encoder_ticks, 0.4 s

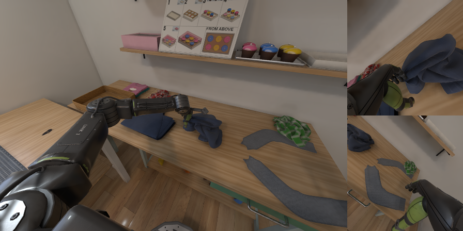R joints 39 131 -45 125 113 -37 6, 317 -454 1085, 0 0 -100, 100 0 0, 96, tips 15 -12 123, 21 106 124, 4 106 125, -13 107 122, -28 104 102. L joints 82 32 -90 88 50 -67 64, 604 124 933, 0 1 -100, -100 0 0, 52, tips 15 -13 124, 21 -80 125, 4 -80 125, -12 -81 122, -28 -83 109. Torso joints 431. Base. Head 20 40. Camera 102 27 1410, 72 26 -64, 34 -94 0
2490,3540,1538,3476,3339,1623,2112,96,15,-12,123,21,106,124,4,106,125,-13,107,122,-28,104,102,2985,2411,1027,3045,2622,1286,2774,52,15,-13,124,21,-80,125,4,-80,125,-12,-81,122,-28,-83,109,431,0,0,2048,2277,2504

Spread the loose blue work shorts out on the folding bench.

2490,3540,1538,3475,3339,1623,2111,96,15,-12,123,21,106,124,4,106,125,-13,107,122,-28,104,102,2972,2409,1024,3038,2610,1297,2777,52,15,-13,124,21,-79,125,4,-81,126,-12,-81,122,-27,-83,109,431,0,0,2048,2276,2504
